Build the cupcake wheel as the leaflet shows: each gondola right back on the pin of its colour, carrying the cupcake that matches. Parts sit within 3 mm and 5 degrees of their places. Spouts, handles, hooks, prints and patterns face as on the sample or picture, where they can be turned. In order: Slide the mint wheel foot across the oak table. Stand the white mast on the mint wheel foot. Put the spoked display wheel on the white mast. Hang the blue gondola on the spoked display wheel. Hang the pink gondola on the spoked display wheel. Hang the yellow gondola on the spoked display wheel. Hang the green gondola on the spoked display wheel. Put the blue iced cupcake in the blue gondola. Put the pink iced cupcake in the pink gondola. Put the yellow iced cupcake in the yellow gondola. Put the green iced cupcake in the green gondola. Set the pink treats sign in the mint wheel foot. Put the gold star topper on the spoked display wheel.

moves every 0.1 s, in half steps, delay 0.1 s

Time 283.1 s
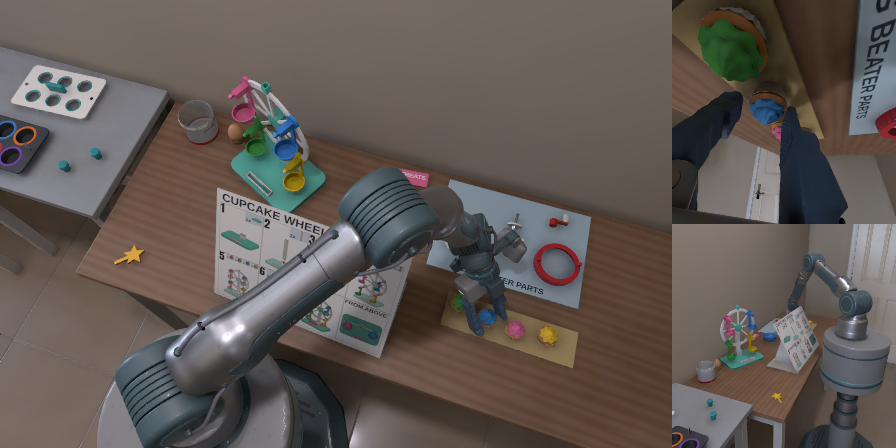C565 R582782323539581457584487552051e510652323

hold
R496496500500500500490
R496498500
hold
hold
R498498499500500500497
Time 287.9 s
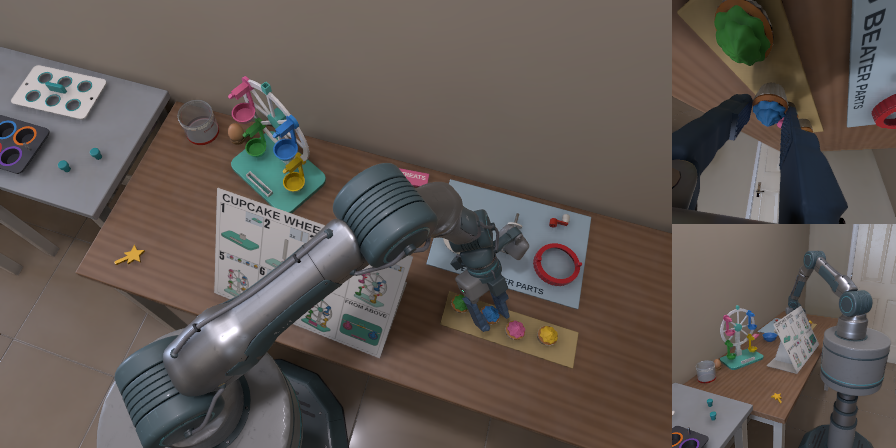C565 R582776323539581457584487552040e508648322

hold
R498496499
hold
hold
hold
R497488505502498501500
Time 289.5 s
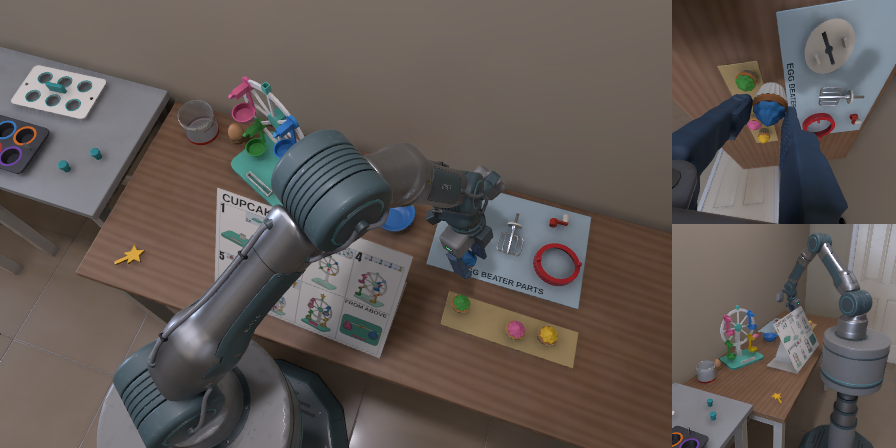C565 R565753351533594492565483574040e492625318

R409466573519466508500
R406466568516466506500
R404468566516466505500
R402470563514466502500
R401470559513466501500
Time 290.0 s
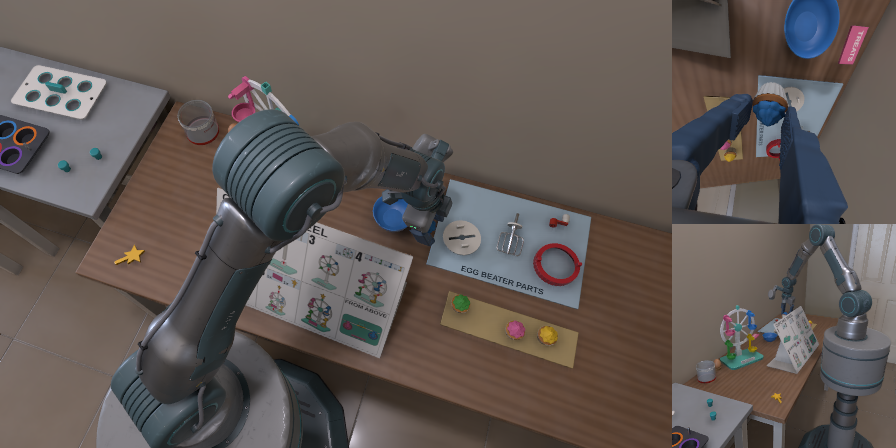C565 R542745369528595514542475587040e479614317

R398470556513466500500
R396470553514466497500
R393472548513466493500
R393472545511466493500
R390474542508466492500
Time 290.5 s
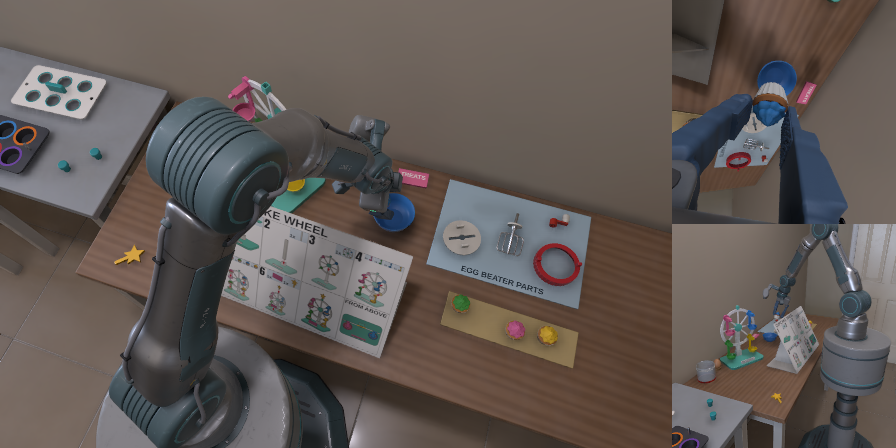C565 R517738383524592532514464592040e465607316

R390474539508466488500
R387474534507464486500
R393476528506466487500
R420482521504474491500
R452488510502486494500
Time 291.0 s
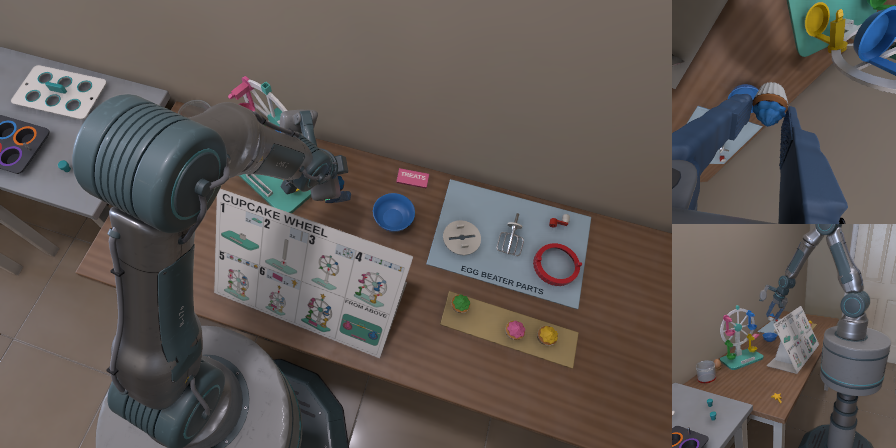C565 R491733391523587544483459590040e452601313

R472492504499492496500
R475492505499494496500
R473494504498494495500
R476494502498494495500
R476494502498494493500
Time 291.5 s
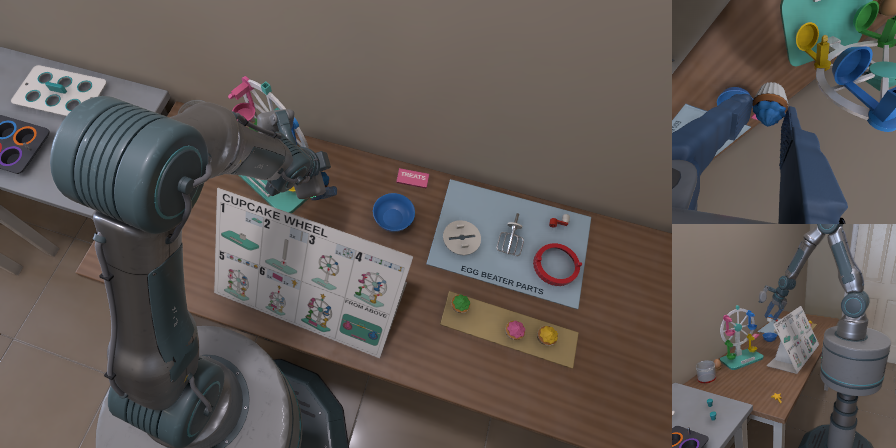C565 R484732392523586547474459588040e447600312

R477492504500494494500
R477494504500494496500
R464494503499488493500
R438492504497478486500
R413490507496470479500
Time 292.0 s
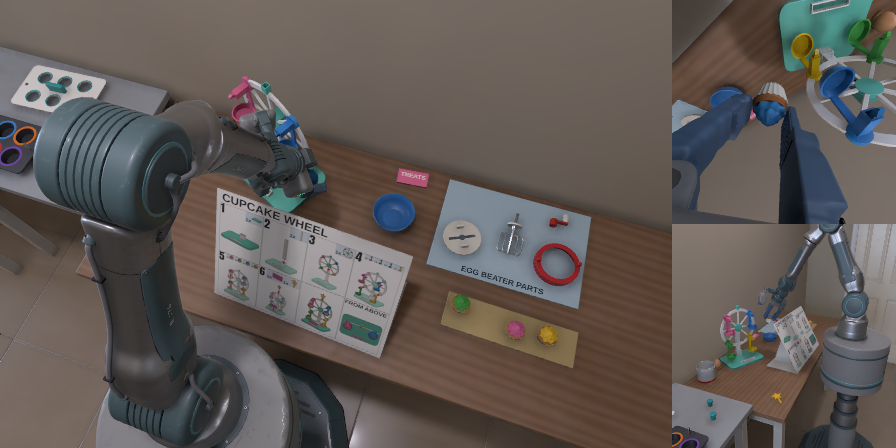C565 R477731394524584548465461585040e444599312

R408492510495468475500
R414498513493470475500
R426502524492472476500
R440506533490474476500
R455508541492478478500
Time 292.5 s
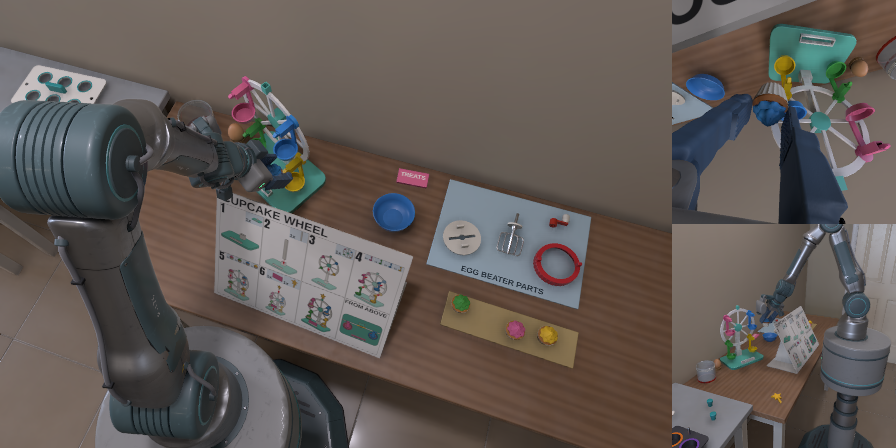C565 R456731398529581550437476574040e434599313

R472508539494486482500
R487504532497492489500
R497500520499496493500
R501498510
R500498503
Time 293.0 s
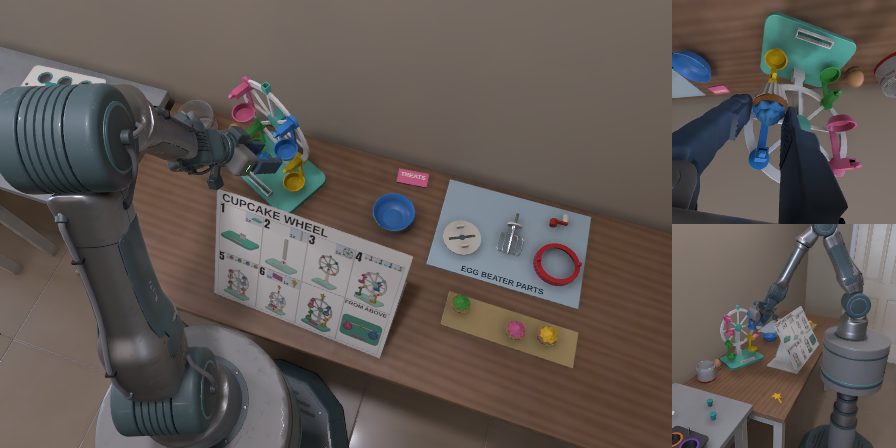C565 R451733407534580550429488569040e429603321

hold
hold
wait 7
R504498496
hold
hold
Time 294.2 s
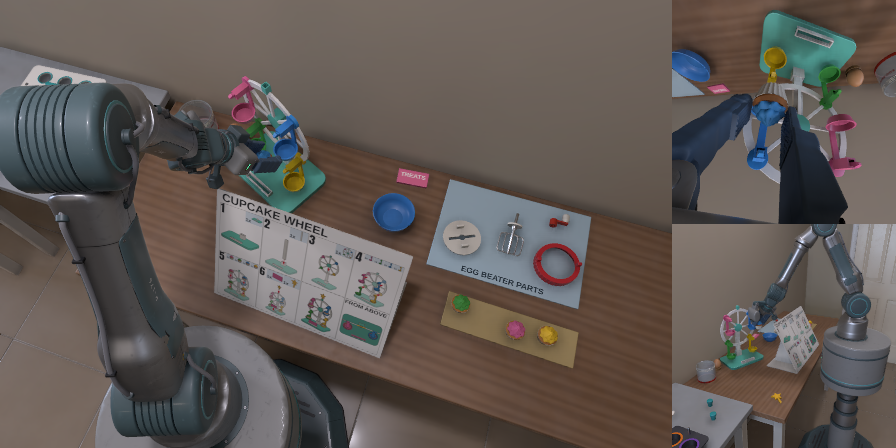C565 R451733407534580550429488569040e429603322

hold
R503498500501502501500
R507496504501504501500
R513496510503506503500
R517496514503506503500
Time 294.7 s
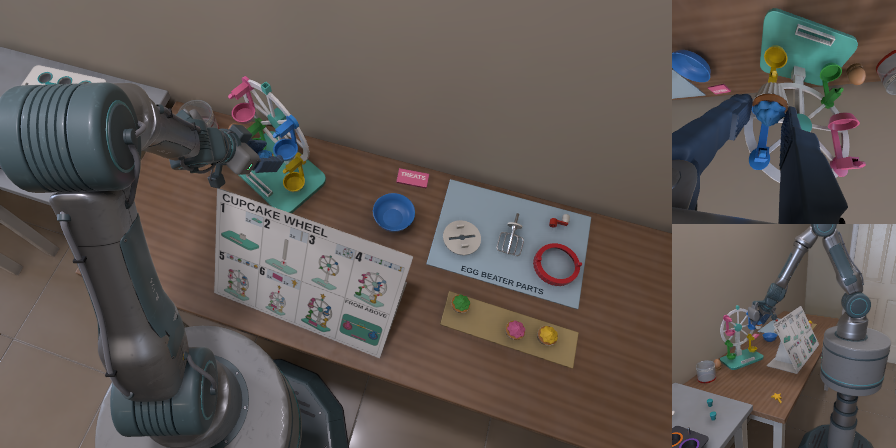C565 R452733408535580550430487570040e430603322

R521496518
R526496522501502501500
R532496527
R535498530
R532502527
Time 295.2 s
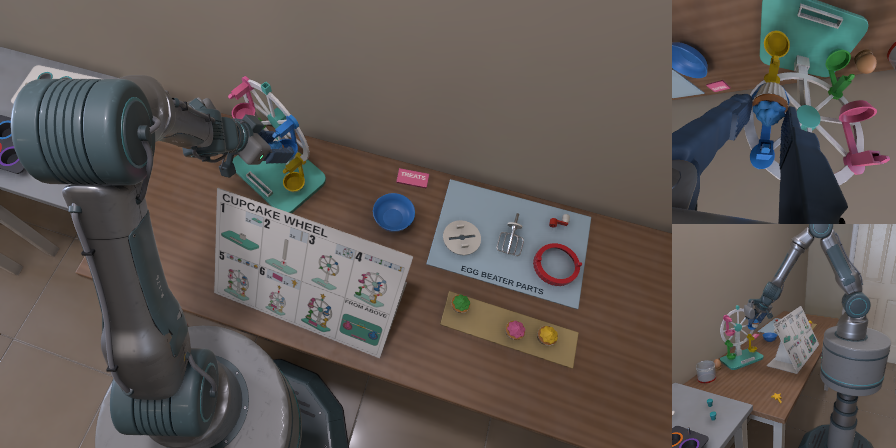C565 R458732414535580550432485572040e432605325

R525506520
R515510511
R506514503
R501510499
R500506497
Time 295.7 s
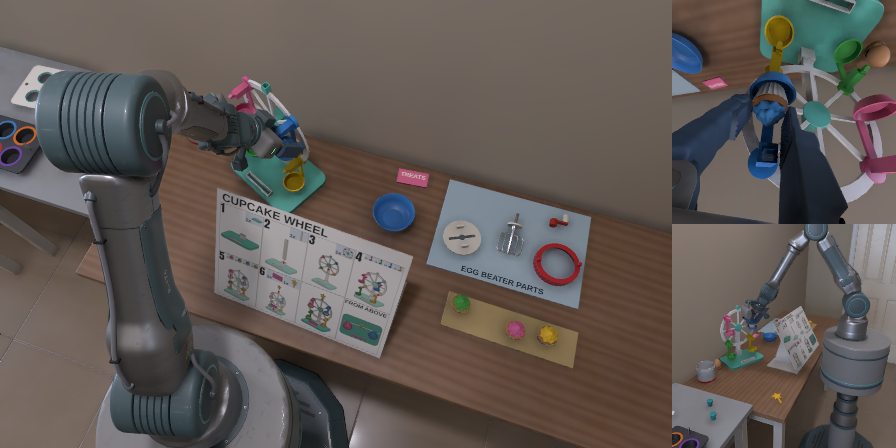C565 R463735418535580550432485572040e435608330

hold
hold
R500498497
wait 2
R497498497
R496496496
hold
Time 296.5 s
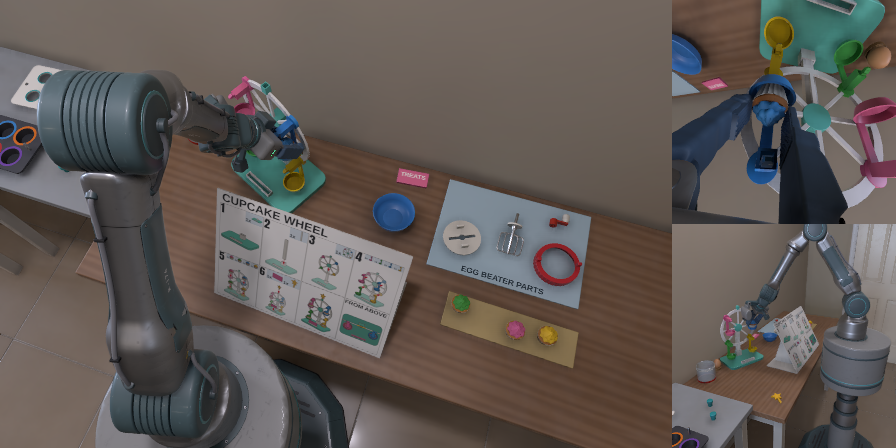C565 R462736418535579550432485572040e435608331

R500496497500500500511
hold
hold
R500498497
hold
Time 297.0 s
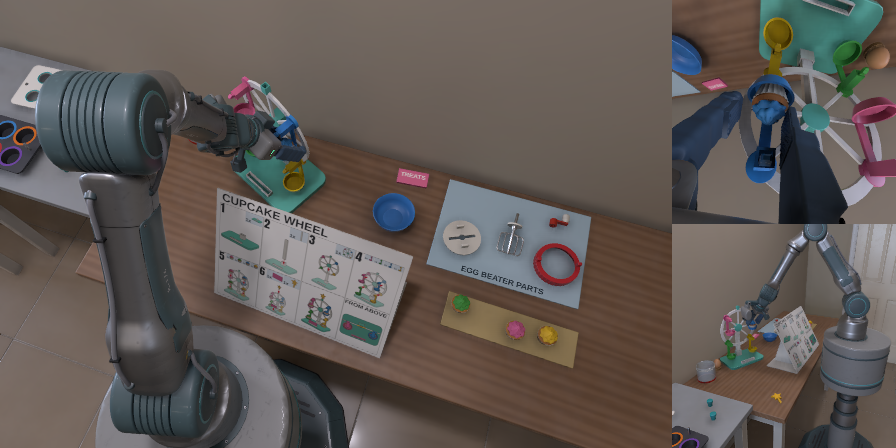C565 R462736418535580550432485572051e435608330

hold
R500496497
R497494497
R496484493
R490474488
R481462474
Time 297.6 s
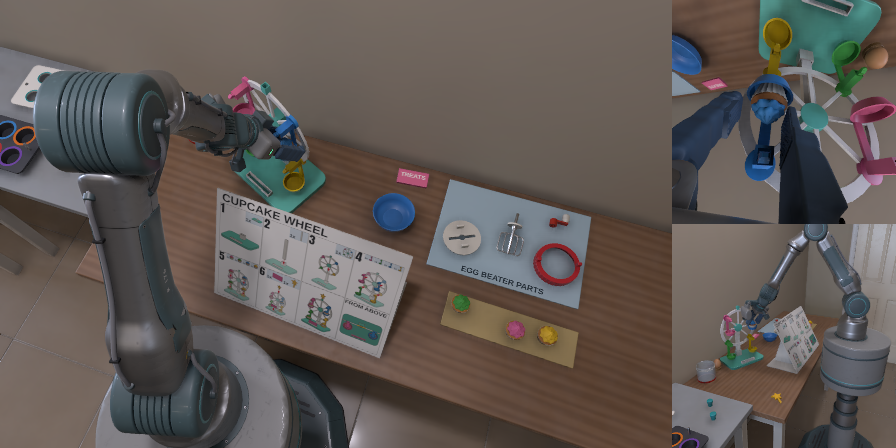C565 R461735418535580550432485572051e434607329

R472456463501502499500
R471452451503502497500
R476452443503502494500
R502456439504504493500
R530462443505504491500
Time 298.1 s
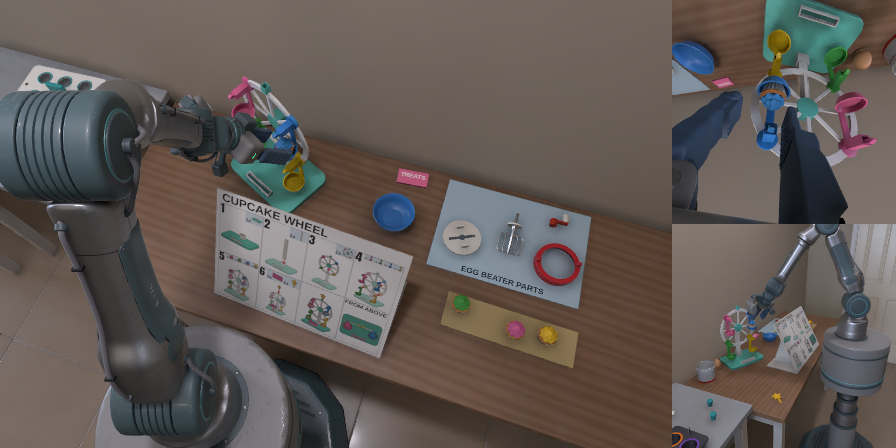C565 R455725408537578551432485572051e431600317

R567468453505504491500
R591472463505504491500
R607478469504504493500
R612480473504504493500
R611484472504504493500
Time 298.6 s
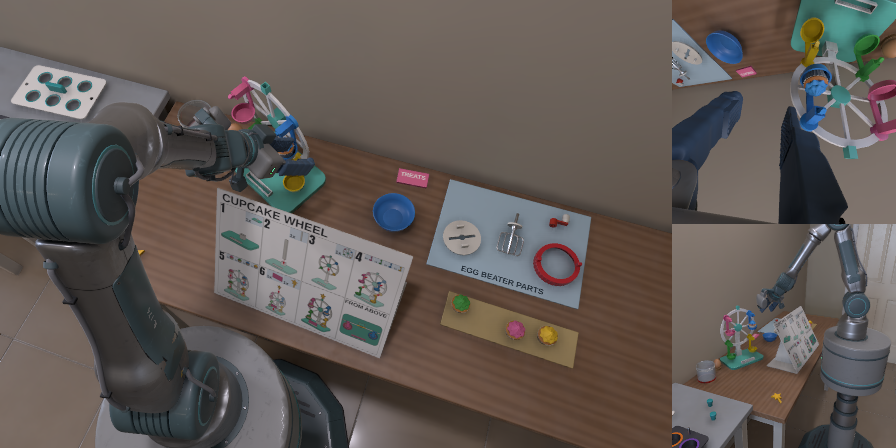C565 R472717398544573553433487573051e435596306

R610486473505504494500
R608488471505502494500
R609490469504502493500
R608494468504502493500
R606496466502504494500
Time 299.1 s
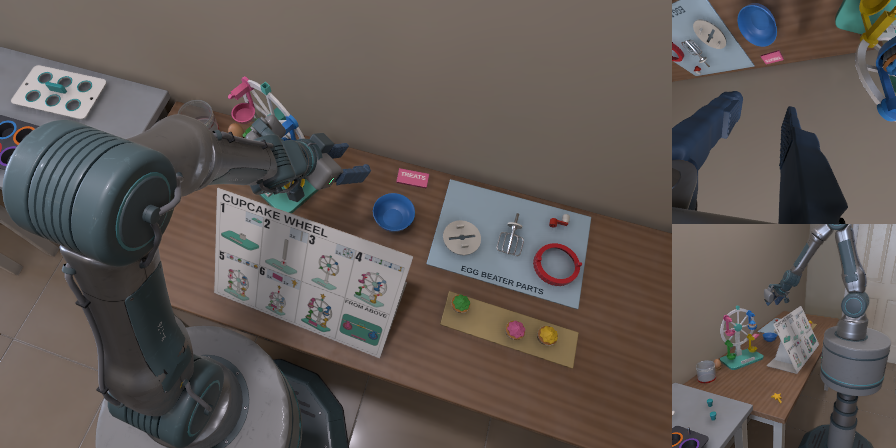C565 R500714391548569554434488574051e443596302

R606498463504504495500
R607500461504502495500
R605504459505502494500
R602506457503502493500
R600508455502502494500
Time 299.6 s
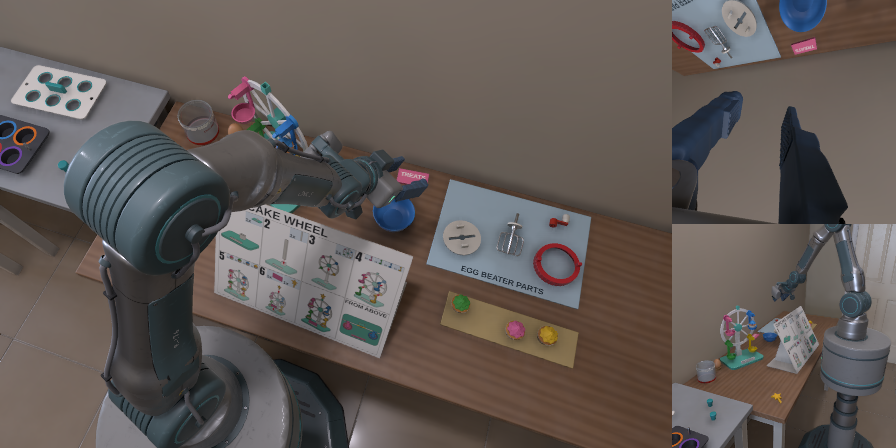C565 R527715382552565555435488575051e455598302

R598510451502502494500
R598512448504502495500
R595518445504504495500
R593522444502504494500
R588524442502502494500
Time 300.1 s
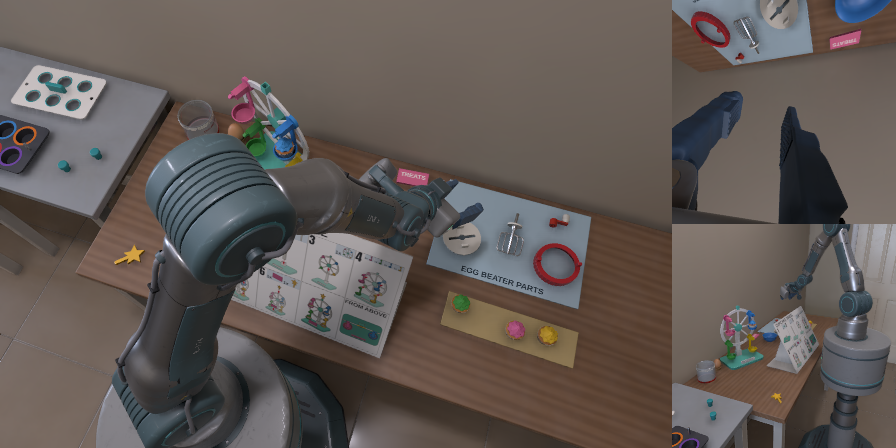C565 R553718369555562556436489576051e470603301

R586528438502502494500
R582532434502504494500
R577538433503504492500
R572544432
R566550427504502495500
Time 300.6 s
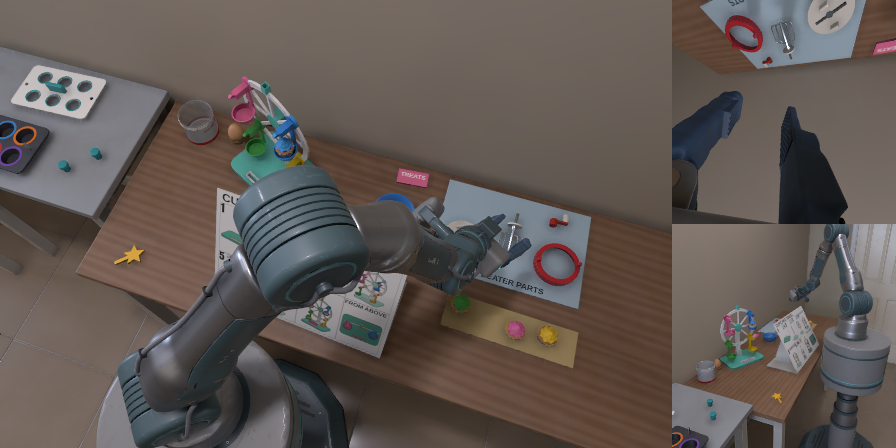C565 R575727354559558556437490577051e487611297

R559554426504504495500
R548562426504504495500
R540568427502504494500
R526574427502502494500
R512578429502502494500
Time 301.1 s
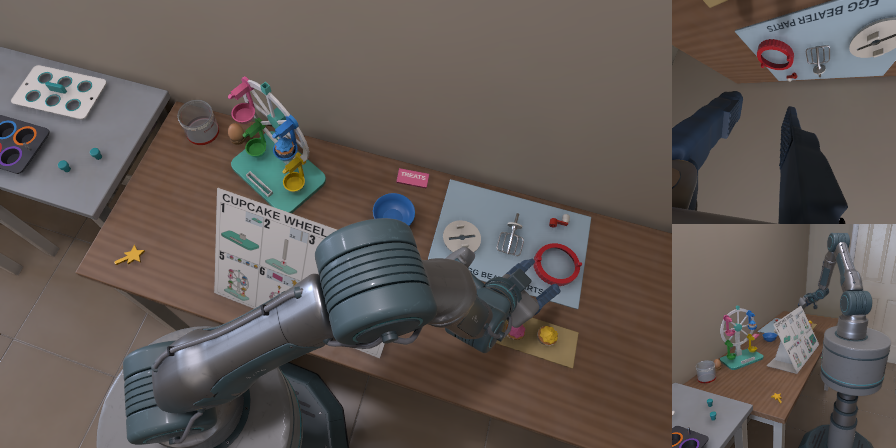C565 R590742336562554556438490578051e504625290

R493582435504502495500
R477582443502504497500
R465576457502504497500
R463562469
R468544480
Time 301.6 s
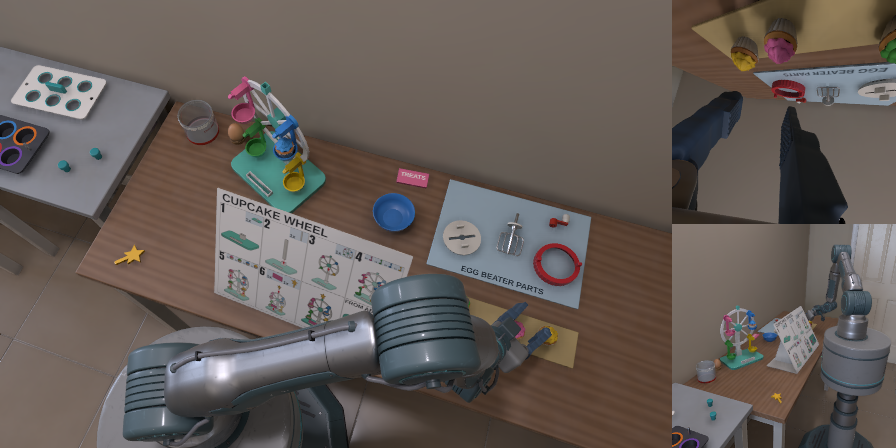C565 R588763321565551557439491579051e517640282

R478524489
R486510495
R492504497
hold
hold
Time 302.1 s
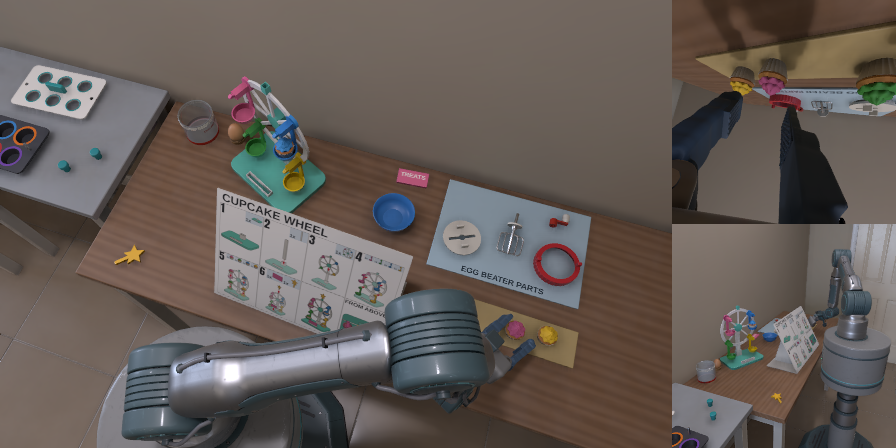C565 R583770318566550556439491579051e520646280

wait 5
R494496501
hold
hold
hold
R500500503500500497500
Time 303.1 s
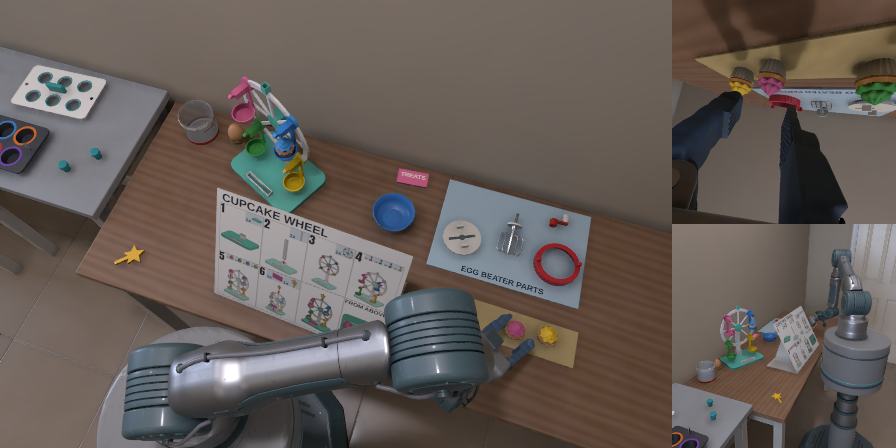C565 R583770318566550556439491579051e520646280

R505504506
R514512512
R518520516498500499500
R520528517
R517532514
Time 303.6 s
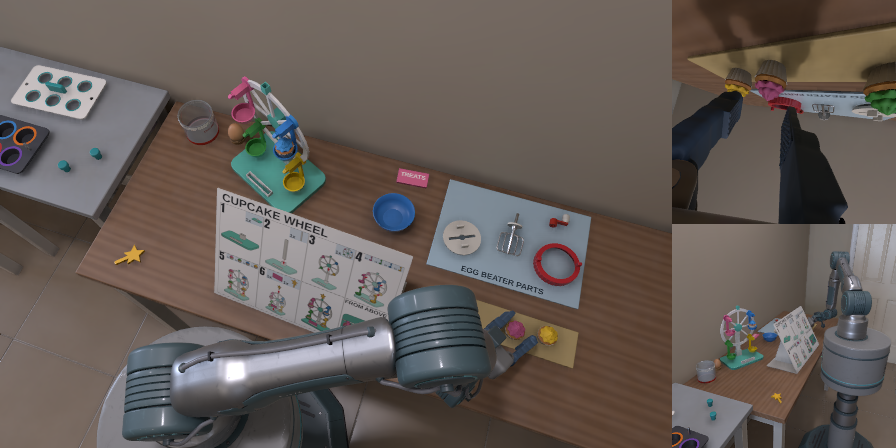C565 R586774321566550556439492579051e522649282

R511528508
R505524504
R502516501
R500510500
R500504500
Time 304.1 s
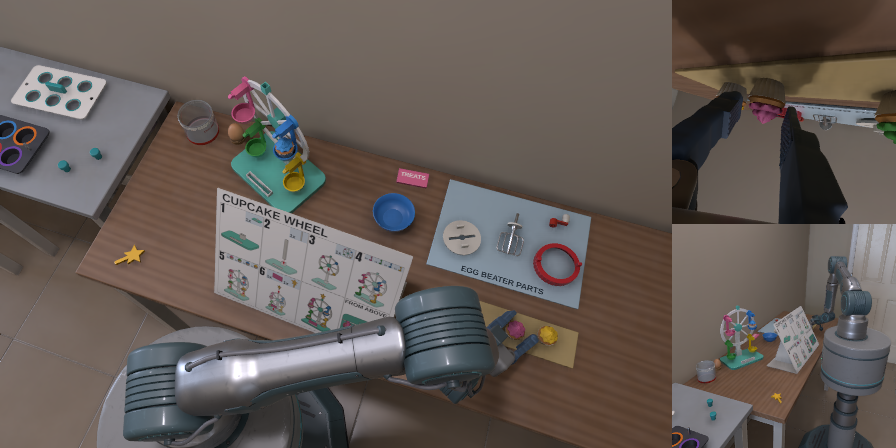C565 R589781323566550556439493579051e525656284

hold
hold
R497496498501500498489
hold
R498498499500500500500
hold
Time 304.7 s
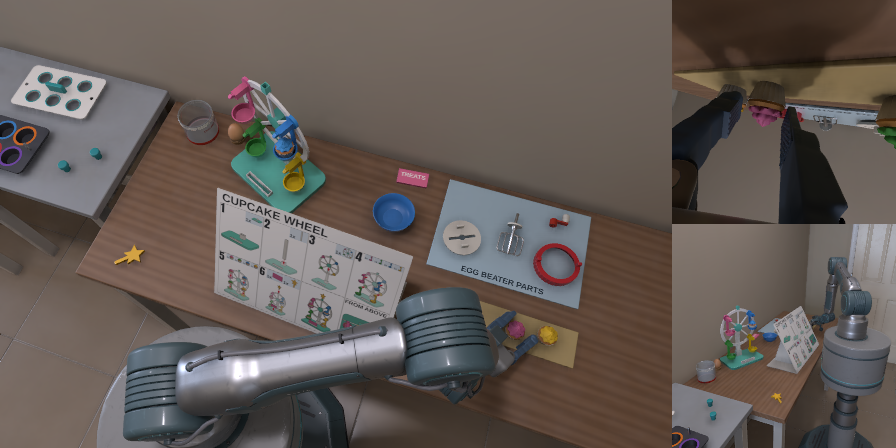C565 R589781323566549556439493579049e525658284

R498498499
R498498499
hold
hold
hold
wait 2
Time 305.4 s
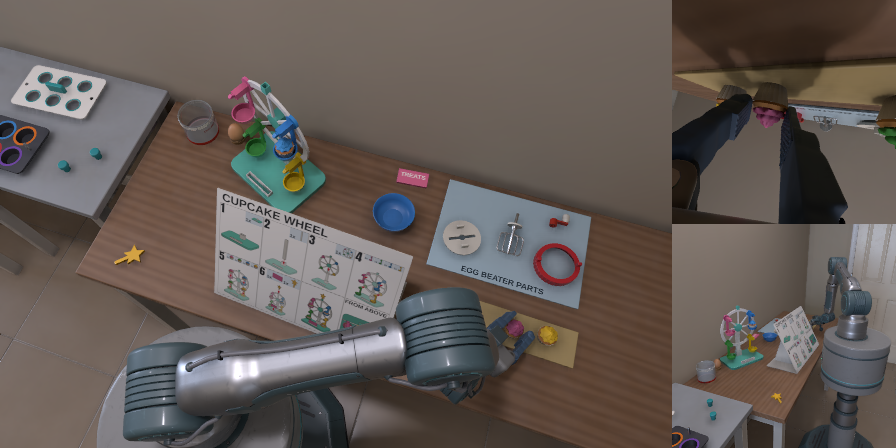C565 R589781323566550556439493579040e525657284

hold
R498480499
R498464499
R498452499
R497458500
R497472500
hold
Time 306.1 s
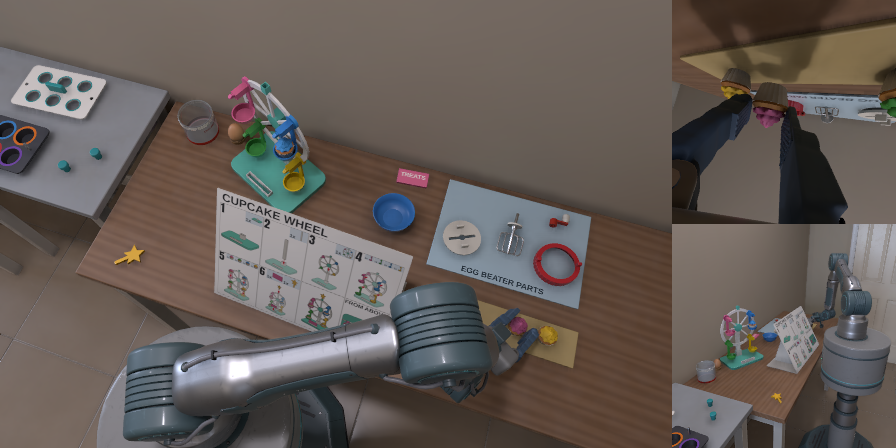C565 R589774323566550556439493579040e522651284

R498496499
hold
hold
hold
R496484499
R494468498
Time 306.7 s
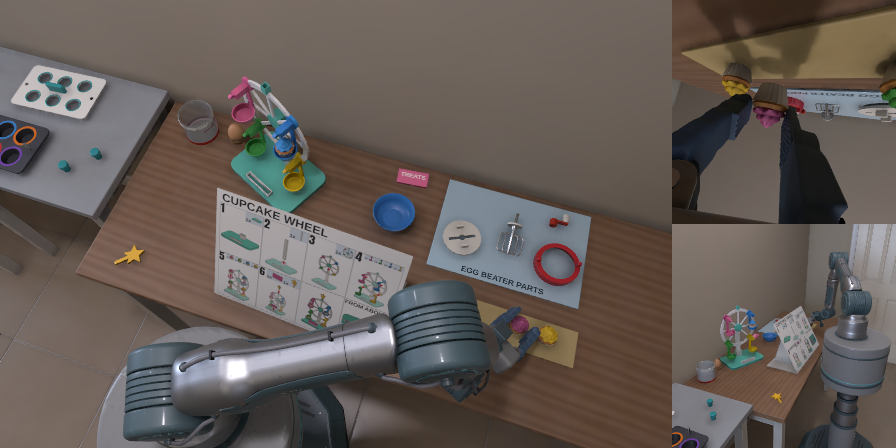C565 R590773323566550556439493579040e522650284

R490442497
R487422498
R482400502
R477390505500498500500
R469386512
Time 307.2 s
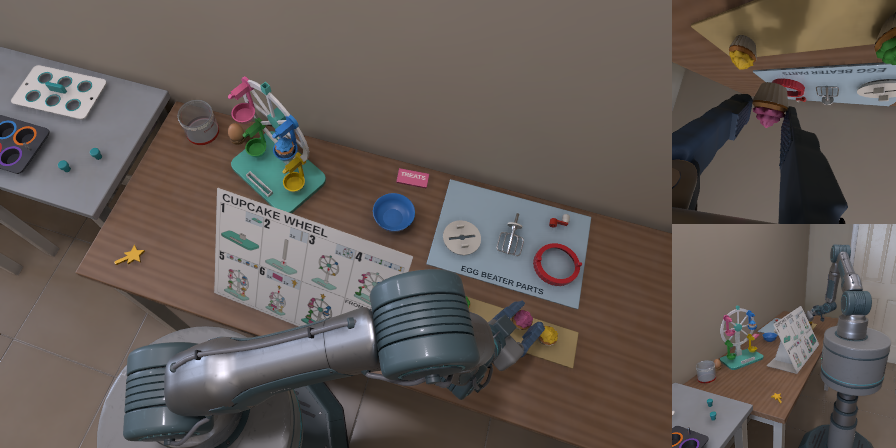C565 R587758323566550556439493579040e515637283

R463388517
R456394527501498498500
R448398534
R441408544
R434414549500496500500
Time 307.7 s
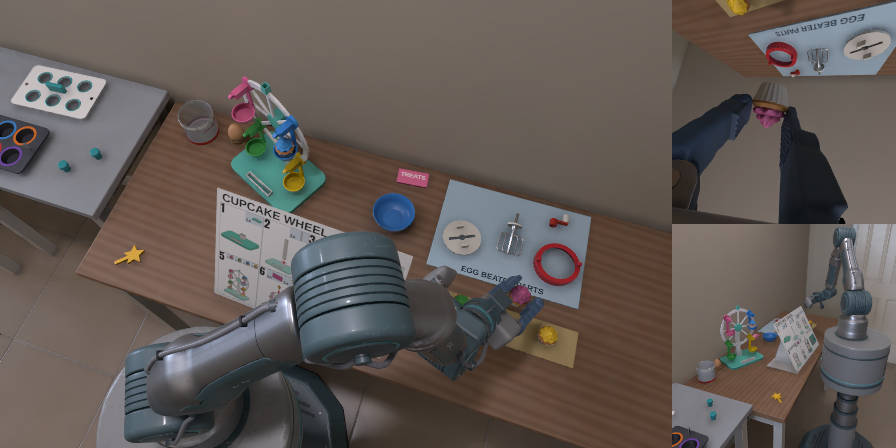C565 R577732328566549557438493578040e495615285

R429426557
R426434559
R419444564501498498500
R415450566
R411458568501496498500
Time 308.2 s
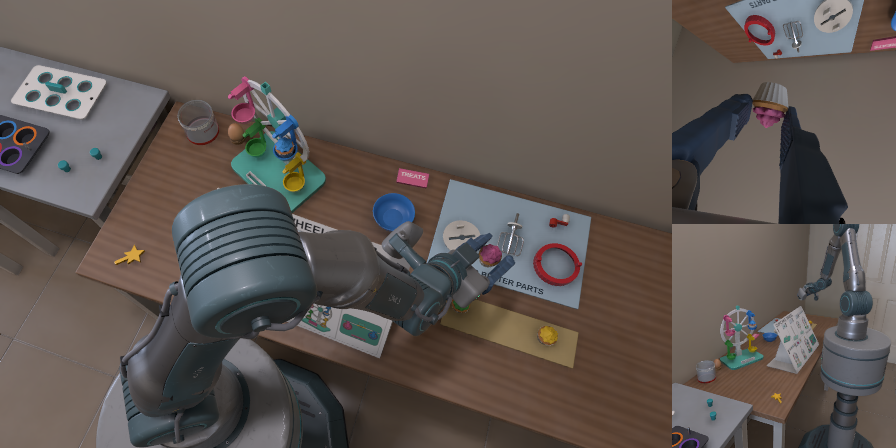C565 R560714342565549557437493577040e472601289

R409464566
R408470568
R406476566
R403480566500496500500
R402484563
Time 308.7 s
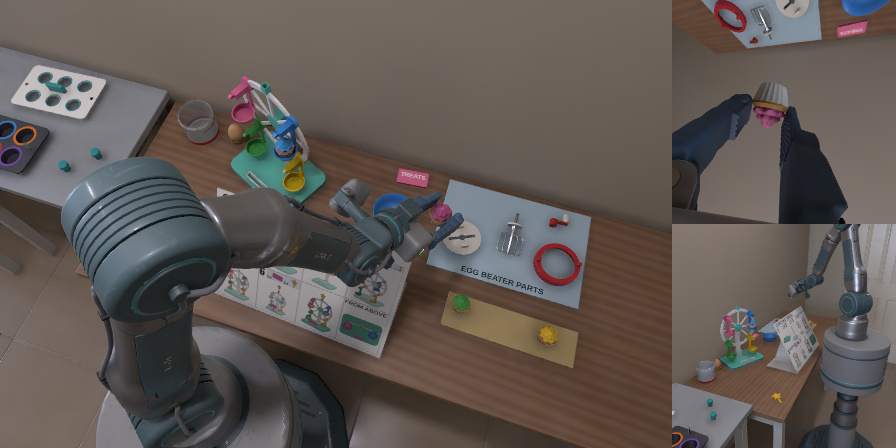C565 R537706360565549559436493577040e454595291

R400486562
R399490560
R397494558501496498500
R398496557
R398498556
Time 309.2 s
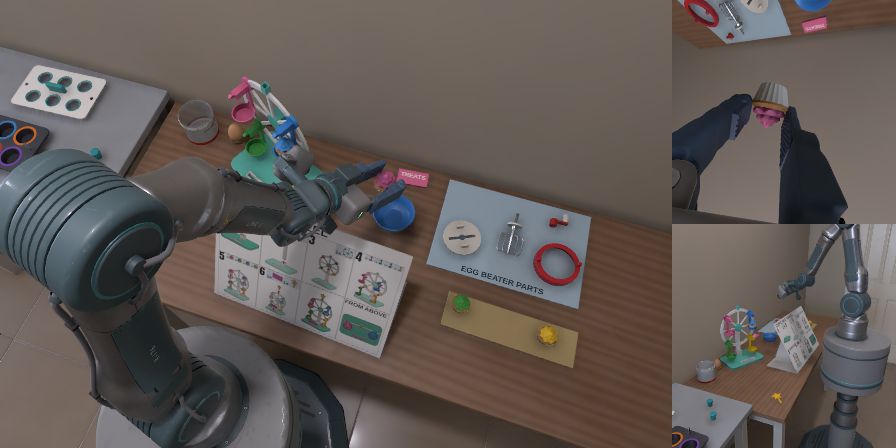C565 R512703376564548560435493576040e442593293

R396500554
R396504551
R394506550500496500500
R394510547
R393512547
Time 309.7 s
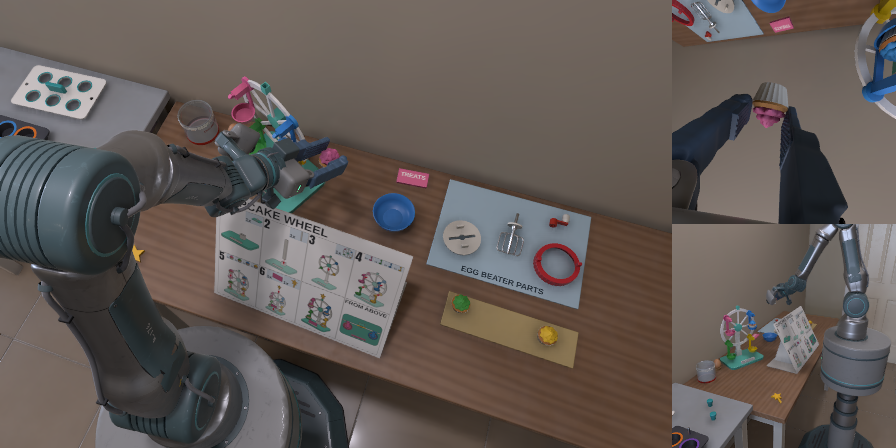C565 R486705390563548561434493575040e435594300

R396514546503498500500
R396516546
R394518544500496500500
R394522544500496500500
R398526545
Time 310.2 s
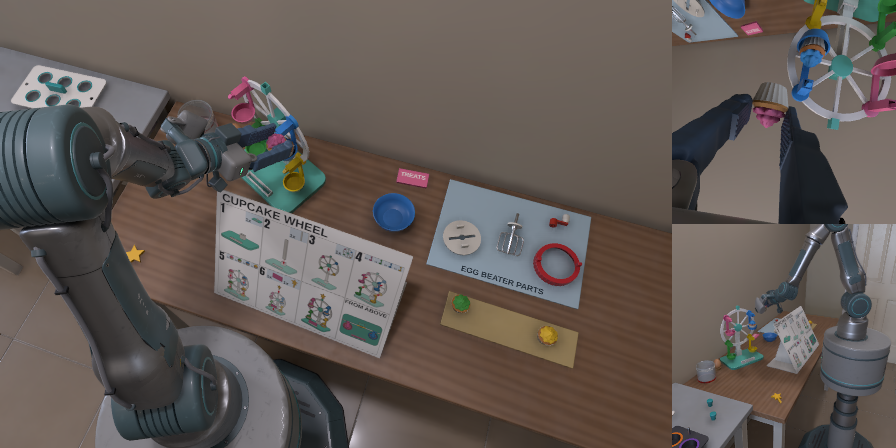C565 R459709402563548562433493574040e425598312

R401532547
R406536551502496501500
R412542556
R426548563501496498500
R441552570
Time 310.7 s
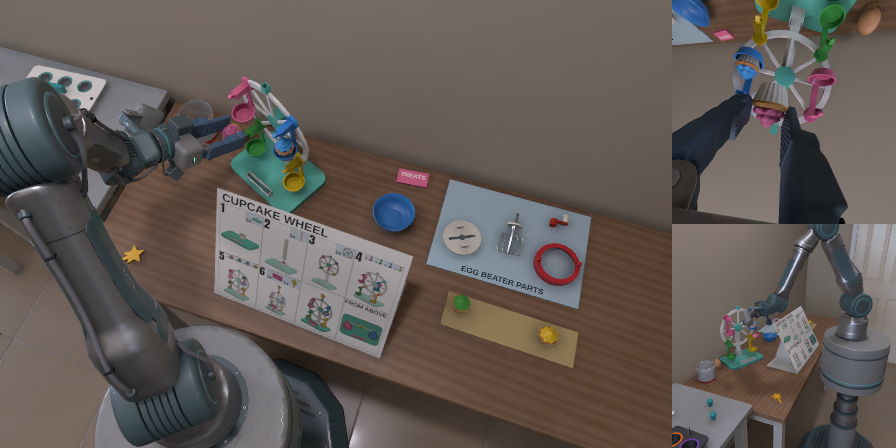C565 R434718415562547563432493573040e411607326

R459552570
R476544565501496501500
R491530546
R500516527
R502504513
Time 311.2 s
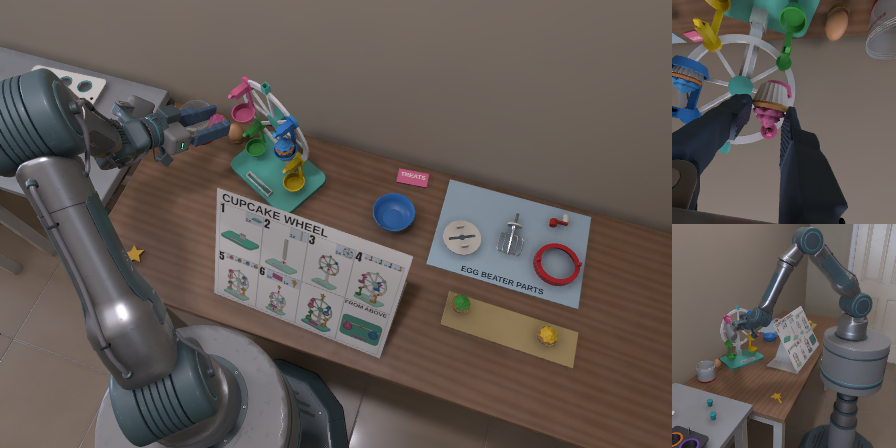C565 R424730431561547564430493572040e403621341

R502502504
R501500501
hold
hold
hold
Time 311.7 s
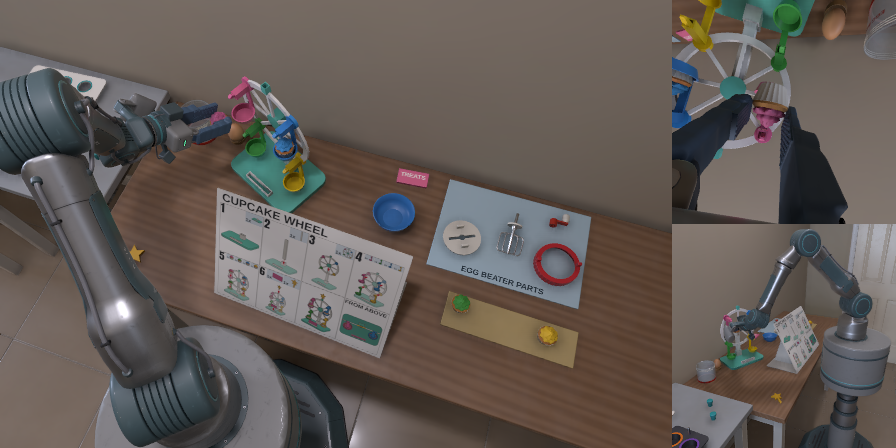C565 R424731434560547564430493571040e403623343

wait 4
R501496496
R504496496
R504496496
hold
hold
R506496500
R512496505500500503500
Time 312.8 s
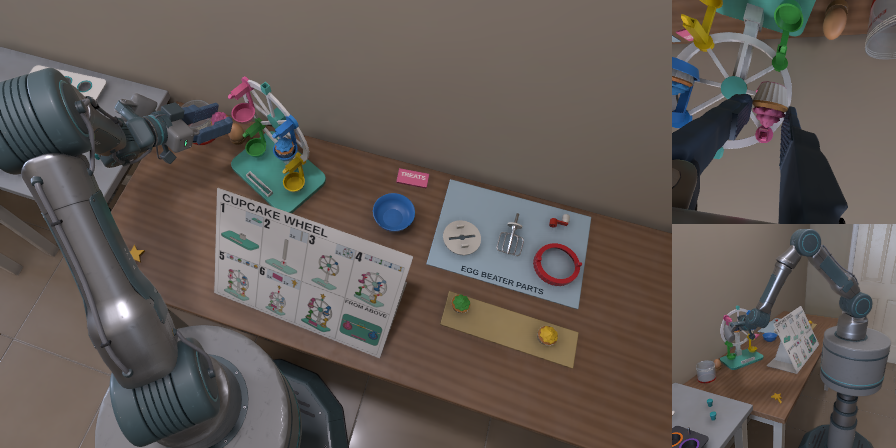C565 R424731433560547565430493571040e404622343

R523496513
R531496523502500504500
R538496529
R540496534
R537498531
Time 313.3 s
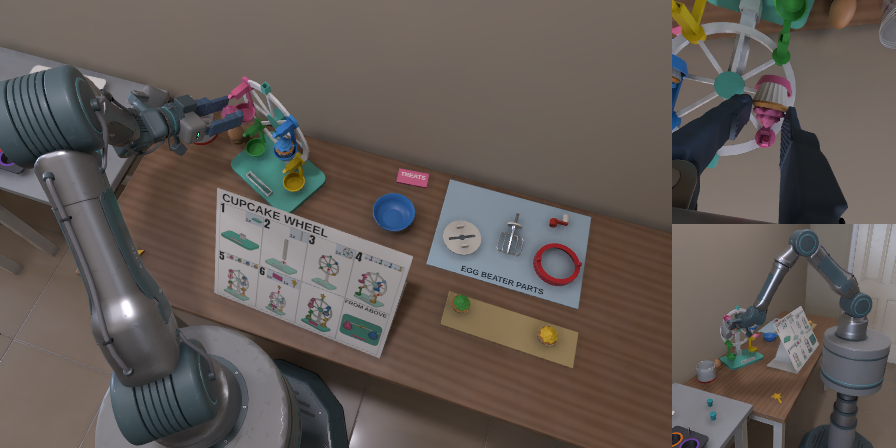C565 R431731439559548565430491571040e408623345

R527504524
R516510515
R507514504
R503512500
R501506499
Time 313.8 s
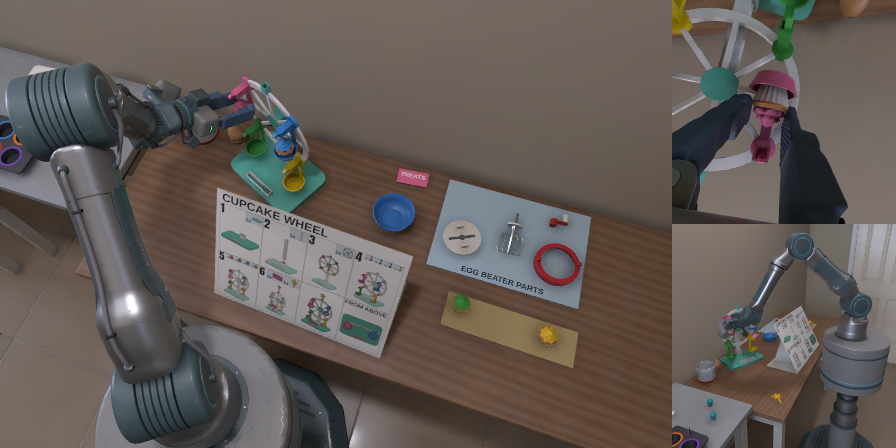C565 R436734444559548565430491571040e411626348

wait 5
R501498496
hold
R501496496
R500496497500500500511
hold
hold
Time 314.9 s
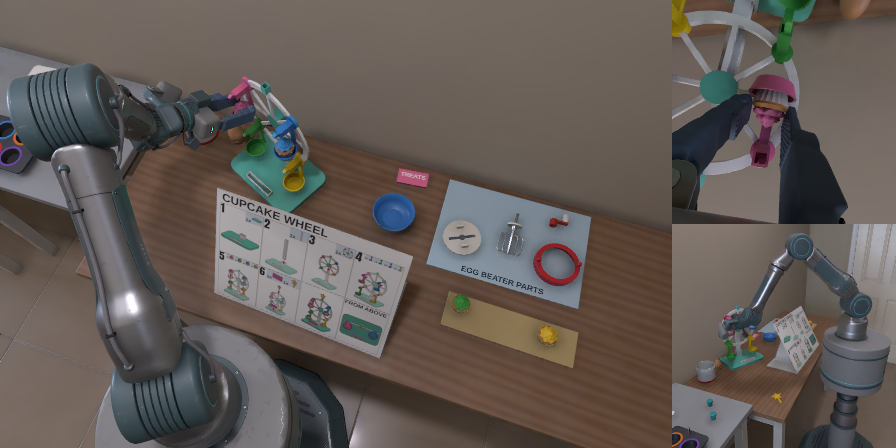C565 R436734444559548565430491571040e411627349

hold
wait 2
R500496497
R498494496
R491486489
R483480480
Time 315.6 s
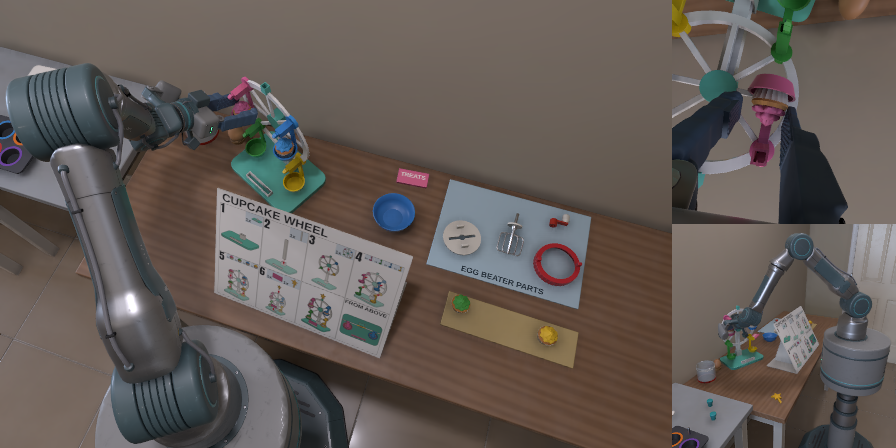C565 R435734444559548565430491571051e411626349

R473472465499498499500
R468466449499496499500
R476460432498492496500
R491456422497488494500
R516450421499486493500
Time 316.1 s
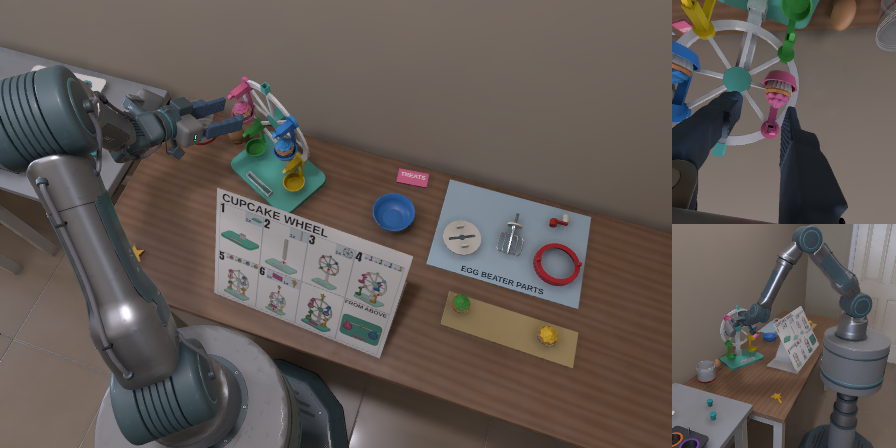C565 R429727432558547567427493568051e408619341

R540444429500488492500
R566440441503492492500
R583440456506496495500
R596442466509500495500
R601444473509504495500
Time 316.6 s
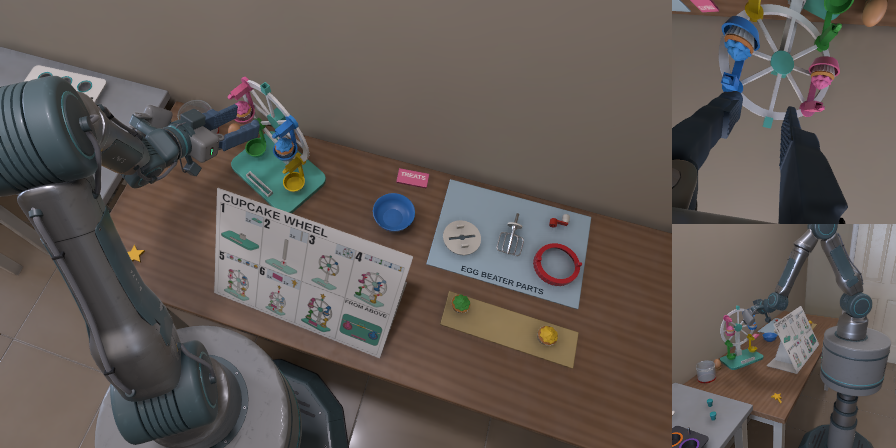C565 R443713418554543572421496561051e417606325

R605450477509508495500
R606452478509508495500
R608458476510510494500
R611460475510510494500
R612466472509510495500
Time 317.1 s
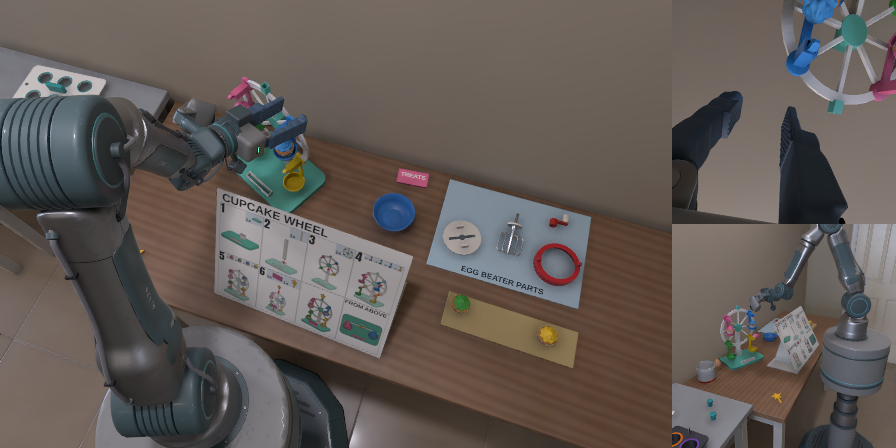C565 R469702412560534572425494565051e429600316

R611468469507510496500
R609474466506512494500
R609478464506512494500
R609482460505512494500
R610482457504512496500
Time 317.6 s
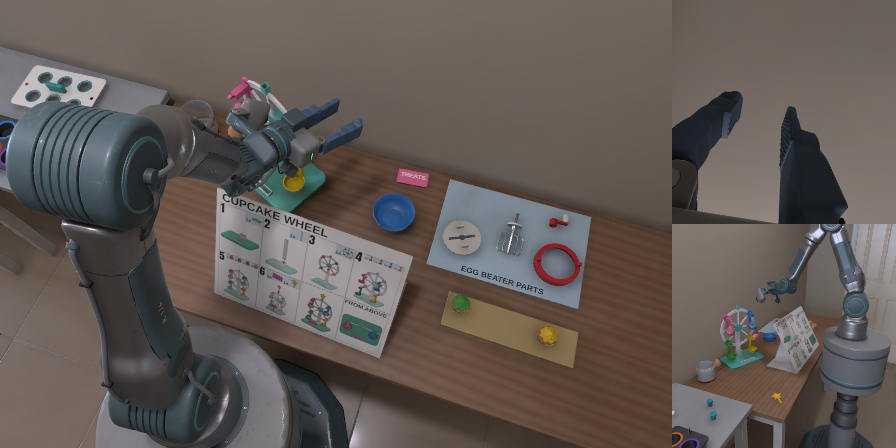C565 R497696405567528568430494571051e439598311

R607486453502512494500
R605490450502512494500
R604496446501512496500
R602498443501512496500
R599502440501510496500
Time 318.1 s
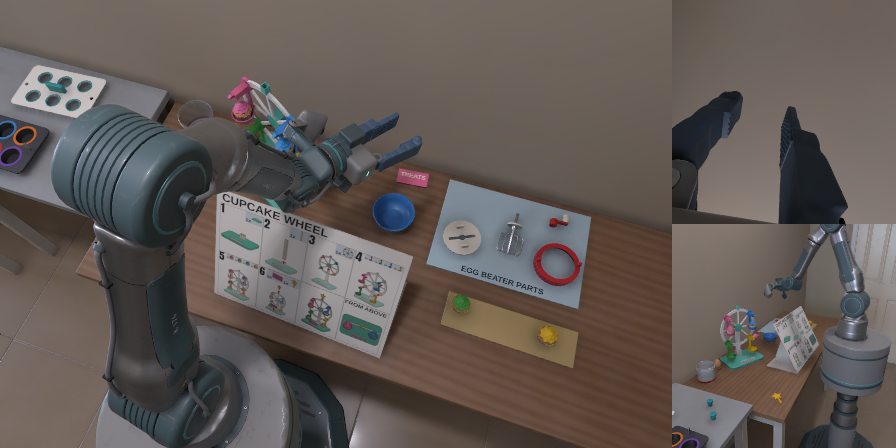C565 R525694392575524562437495577051e449599308

R597506437500510497500
R595510433498510499500
R591514430498510499500
R587518427497510498500
R585522425497510498500
